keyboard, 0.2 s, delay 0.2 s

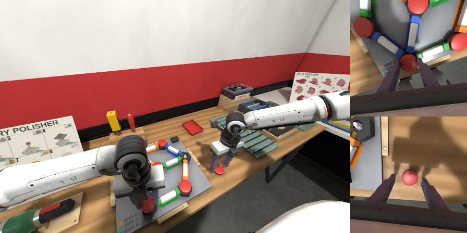R 210 507 323, 0 100 0, 93 0 37, 71. L -95 469 166, 0 100 0, 98 0 21, 48. Base. Head -26 34. Camera 546, 0 56 83, 100 0 0

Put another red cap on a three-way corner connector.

L> f7 x9
